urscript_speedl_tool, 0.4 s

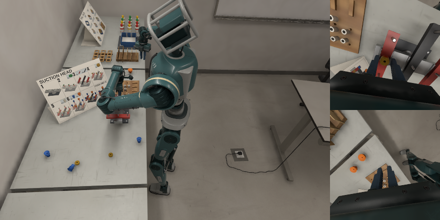R -104 926 1438, -1 100 -1, 94 1 -34, 14. L -240 1025 1108, 0 100 0, 17 0 -99, 33. Base. Camera 1970, 5 72 69, 100 -7 0

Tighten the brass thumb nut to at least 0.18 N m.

speedl(in_tool([0.000, 0.000, 0.000, 0.00, 0.00, 0.00]), a=5) # right
rq_move(222) # right
speedl(in_tool([0.001, 0.001, 0.002, -0.01, 0.00, -2.00]), a=5) # left
rq_move(222) # left
set_base([0.000, 0.000, 0.000])
